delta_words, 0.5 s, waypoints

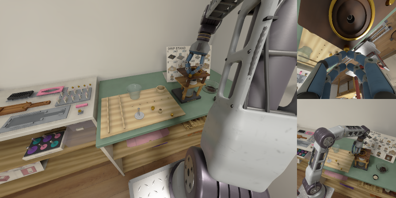R 243 265 520, -19 94 -29, 85 1 -53, 0, tips 19 -6 147, 18 8 147, -18 8 147, -18 -8 147. Head -18 43. Camera 1313, 0 68 74, 100 0 0

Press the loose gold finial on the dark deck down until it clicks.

R right 1 down 12t500520489i500473485m500473485r500527485 E499500
